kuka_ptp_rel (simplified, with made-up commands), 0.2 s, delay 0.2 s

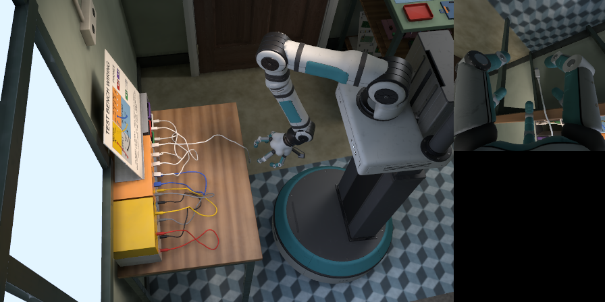R joints 26 84 124 -5 -59 -31, 367 -127 722, 49 -16 -85, 86 19 46, 99, tips 0 -63 147, 51 -16 147, 32 44 146, -32 44 146, -52 -17 146. Torso joints 848. Base. Camera 626 781 2360, -5 -49 -87, -99 11 0

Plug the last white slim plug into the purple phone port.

PTP_REL {A1 -4.74, A2 0.27, A3 -2.11, A4 6.25, A5 2.52, A6 -14.03}
GRIP(66.4)
SET_thumb({thumb_x 0.0, thumb_y 6.6, thumb_z 0.1})
SET_index({index_x -5.9, index_y 2.6, index_z 0.1})
SET_middle({middle_x -3.9, middle_y -5.5, middle_z 0.2})
SET_ring({ring_x 3.9, ring_y -5.2, ring_z 0.2})
SET_little({little_x 6.7, little_y 2.3, little_z 0.1})
